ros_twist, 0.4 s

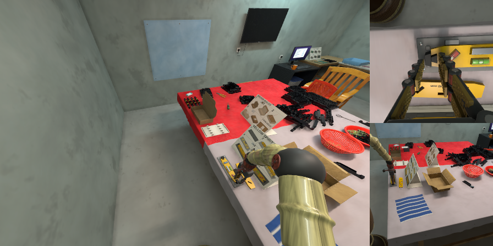R 613 105 44, -1 -1 -100, 66 75 -1, 30. Base. Camera 52 237 974, 64 39 -66, 52 -85 0

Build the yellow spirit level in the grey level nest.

twist: {linear: {x: 0.016, y: -0.004, z: 0.091}, angular: {x: 0.01, y: 0.01, z: 0.46}}
gripper: {position: 0.070}
cmd_vel: {linear: {x: 0.000, y: 0.000}, angular: {z: 0.000}}
